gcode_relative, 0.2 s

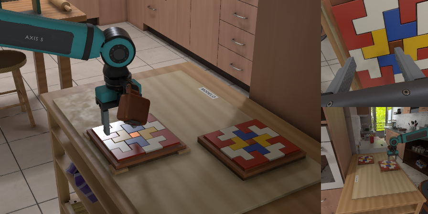R 692 57 73, 0 0 -100, 94 35 0, 67. Camera 639 -1027 704, 13 87 -47, 99 -15 0

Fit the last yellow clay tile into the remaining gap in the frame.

G91 G1 X-17.8 Y-1.7 Z31.0 A0.1 B0.4 C0.0 S106.7
